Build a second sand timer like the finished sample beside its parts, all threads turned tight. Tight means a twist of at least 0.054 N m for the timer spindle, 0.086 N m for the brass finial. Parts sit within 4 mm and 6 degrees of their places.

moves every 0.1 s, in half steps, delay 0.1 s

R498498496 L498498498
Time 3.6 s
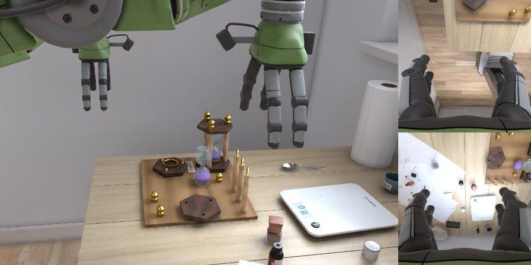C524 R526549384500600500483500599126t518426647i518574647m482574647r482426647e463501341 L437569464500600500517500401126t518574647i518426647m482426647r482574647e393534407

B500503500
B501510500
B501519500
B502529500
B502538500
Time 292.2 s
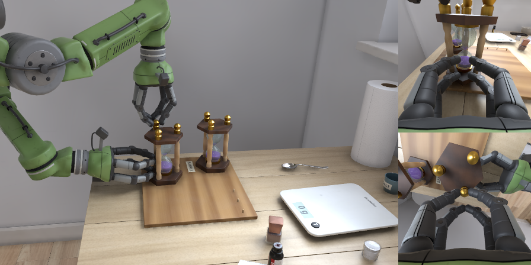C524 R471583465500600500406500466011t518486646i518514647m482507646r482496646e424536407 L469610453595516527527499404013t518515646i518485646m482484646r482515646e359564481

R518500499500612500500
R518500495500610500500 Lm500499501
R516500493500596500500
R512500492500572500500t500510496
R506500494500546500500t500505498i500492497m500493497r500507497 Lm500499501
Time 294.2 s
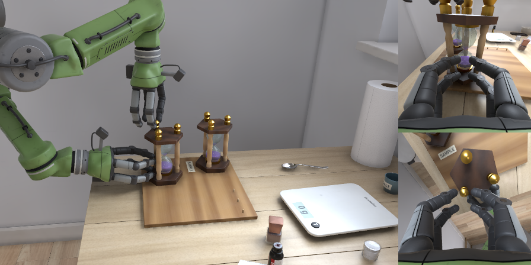C524 R469583461501600500488500401024t518480646i518520647m482519647r482481647e421534403 L469610453595516527527499404013t518515646i518485646m482485647r482515647e359564481

R504502486498404500500t500504500i500495500m500495500r500505500
R506500488498428500500
R504500494500456502500t500504500i500495500m500495500r500505500
R502502498500482502500t500504500i500495500m500495500r500506500
R502502500500496500500t500504500i500499500m500495500r500505500
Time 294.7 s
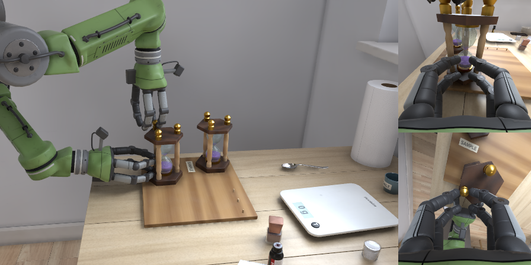C524 R469583459500600500553500415015t518484646i518515647m482514647r482486647e420531401 L469610452595516527527499404013t518515646i518485646m482485647r482515647e359564481

R502500500t500499500m500495500r500506500
Rm500495500r500506500 Lm500497500
Rm500495500r500506500
Rm500495500
Rt500504499i500494498m500496498r500505497 Lm500498501
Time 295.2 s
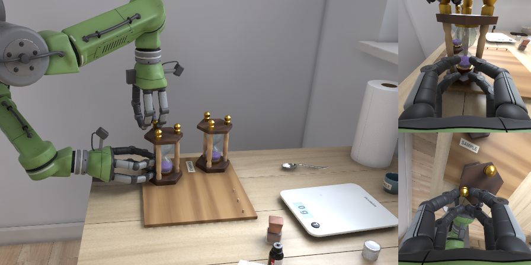C524 R469583459500600500553500415016t518483646i518515647m482508647r482494647e420531401 L469610452595516527527499404013t518515646i518485646m482485646r482515646e359564481

Rt500509497i500487495m500489494r500511494
Rt500513495i500481492m500484491r500517491
Rr500516492
R502500500500502500500i500483493
R500500502500520500500
R498500506500542500500 Lm500498502r500501501
R496500510500572500500
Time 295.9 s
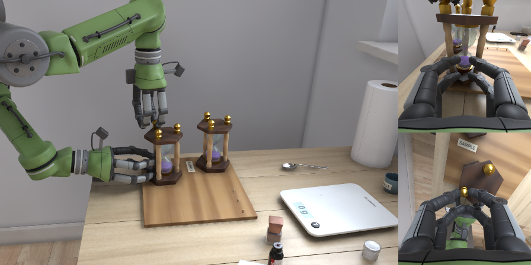C524 R469583459500600500544500410011t518486646i518513646m482506646r482495646e420531401 L469610452595516527527499404013t518515646i518485646m482485646r482515646e359564481

R496500514500596500500
R501500516500608500500
R505500518500612500500
R509500516500612500500
R510500514500612500500
